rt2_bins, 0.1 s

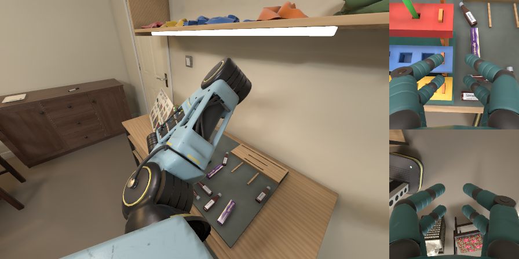R 365 -526 316, 1 -2 -100, 28 -96 2, 24, tips 19 -20 131, 19 20 131, -19 20 131, -19 -20 131. L 224 543 163, 62 26 -74, 37 -93 -1, 28, tips 19 22 131, 19 -22 131, -19 -23 131, -19 22 131. Base. Head 70 34. Camera 82 83 647, 28 78 -56, 94 -34 0

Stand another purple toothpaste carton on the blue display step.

0 128 128 128 128 128 128 200 128 128 128 128 128 128 128 128 128 128 128 128 144 121 126 123 141 127 190 128 128 128 128 128 128 128 128 128 128 128 128 128 128 128 128 128
